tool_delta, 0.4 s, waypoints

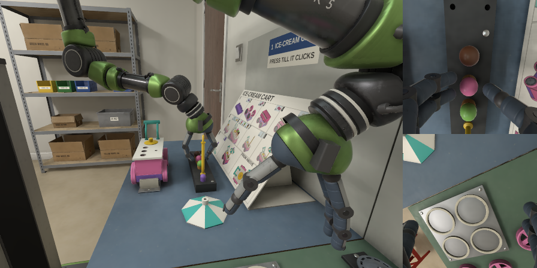R 118 194 222, -17 98 2, 97 18 -17, 126, tips 0 -75 146, 12 74 147, -12 74 147. L -6 259 599, 0 100 0, 100 0 9, 32, tips 0 25 145, 12 -24 147, -12 -24 146. Base. Camera 313, 0 29 96, 100 -1 0

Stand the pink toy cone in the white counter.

R500500500500500500500 L500500505500500500494t500496500i500504500m500504500 B500500500
